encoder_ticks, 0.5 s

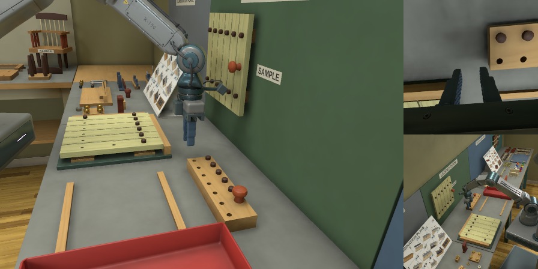R joints -27 49 -28 86 27 52 -23, 638 89 885, 0 0 -100, 22 -97 0, 25. Torso joints 525. Base. Camera 581 -662 1212, 11 92 -38, 99 -10 5
1745,2606,1731,3025,2352,2640,1790,25,525,0,0,2048

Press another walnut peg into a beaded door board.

1823,2678,1738,2877,2347,2704,1779,25,525,0,0,2048
